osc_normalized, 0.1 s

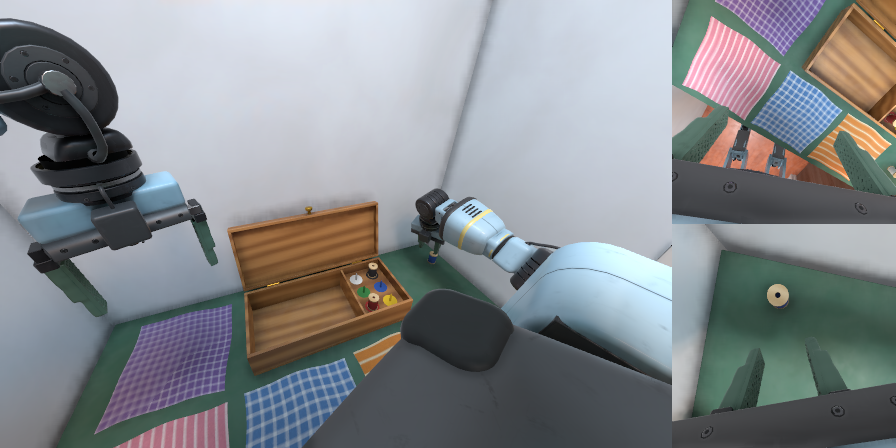R 372 -721 114, 0 -32 -95, -100 -7 3, 44. L 431 -29 406, 0 0 -100, 0 -100 0, 110. Base. Head -42 33. Camera 131 -60 617, 62 -56 -55, -67 -74 0

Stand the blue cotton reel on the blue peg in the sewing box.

[-0.001, -0.113, -0.060, -0.010, -0.004, -0.082, 0.21, 0.000, 0.000, 0.000, 0.000, 0.000, 0.000, -1.00, 0.000, 0.000, 0.000, 0.000, 0.000]
